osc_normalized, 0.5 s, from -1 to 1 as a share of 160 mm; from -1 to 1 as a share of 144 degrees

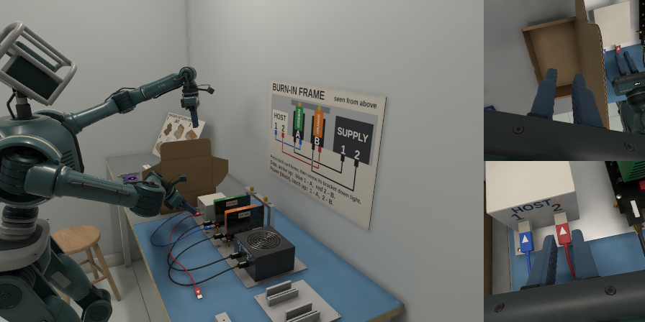R 529 48 63, 70 8 -71, 10 -99 -1, 19. L 599 241 367, 10 -5 -99, -35 -94 1, 19. Base. Camera 284 -1175 669, 33 89 -31, 94 -35 0

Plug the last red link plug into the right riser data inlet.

[-0.167, -0.417, 0.122, 0.004, 0.018, -0.102, 0.35, 0.000, 0.000, 0.000, 0.000, 0.000, 0.000, 0.66, 0.000, 0.000, 0.000]
